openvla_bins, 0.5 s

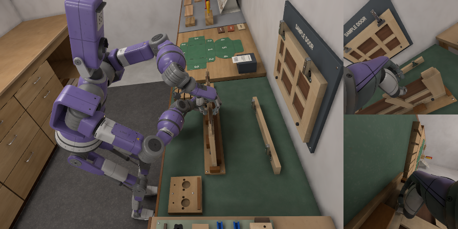R 207 -41 1287, 96 20 21, -7 -56 83, 3, tips 18 33 106, 18 58 108, 7 44 68, -10 41 60. L 154 -12 934, 23 72 66, -97 16 17, 22, tips 15 -28 124, 24 -65 125, 7 -65 125, -10 -40 66. Base. Camera 908, -19 -72 -67

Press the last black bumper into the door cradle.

129 128 127 128 128 128 0 128 128 128 128 128 128 128 128 128 128 128 128 128 128 128 128 128 128 57 128 128 128 128 128 128 128 128 128 128 128 128 128 128 128
